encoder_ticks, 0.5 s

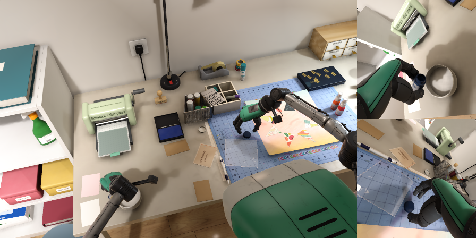R joints 98 35 -90 57 119 -63 -60, 666 -167 41, 0 -1 -100, 30 95 -1, 45, tips 14 16 124, 24 76 125, 6 76 125, -10 41 59, -21 40 54. L joints 87 88 -79 126 47 -72 53, 496 390 73, -4 25 -97, -98 -20 -1, 23, tips 15 -28 124, 24 -66 126, 6 -66 125, -10 -43 56, -22 -42 50. Torso joints 147. Camera -58 219 1052, 65 -9 -76, -22 -97 -7
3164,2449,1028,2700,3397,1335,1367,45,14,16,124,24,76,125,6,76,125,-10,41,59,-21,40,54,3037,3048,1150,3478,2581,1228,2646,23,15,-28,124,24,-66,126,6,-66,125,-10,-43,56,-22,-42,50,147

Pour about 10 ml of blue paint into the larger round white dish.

3249,2589,1037,2821,3408,1256,1406,43,15,17,124,24,76,125,6,75,125,-10,41,64,-22,39,58,3026,2958,1135,3482,2460,1067,2635,8,16,-40,121,23,-59,124,6,-60,123,-10,-43,56,-22,-42,51,145
